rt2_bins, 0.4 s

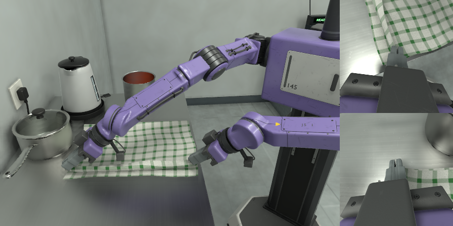R 798 -445 949, 63 -47 -62, -59 -81 1, 2. L 536 -173 951, 19 -69 -69, -96 -27 0, 1. Camera 1044 199 1478, -63 -58 -51, -67 74 -2

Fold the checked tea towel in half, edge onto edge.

0 128 129 126 128 128 128 255 128 129 127 128 128 129 255
